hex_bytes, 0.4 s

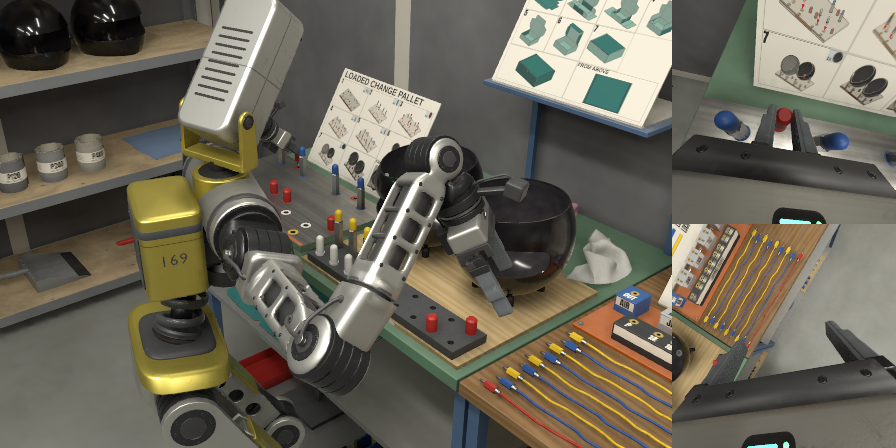R 225 589 931, 49 87 -9, -19 0 -98, 110. L -125 882 2131, 60 67 44, 59 0 -80, 21. Base. Camera 954, -1 47 88, 100 2 0

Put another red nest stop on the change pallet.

8008008008008008000007398038B5800800800FF0800800800
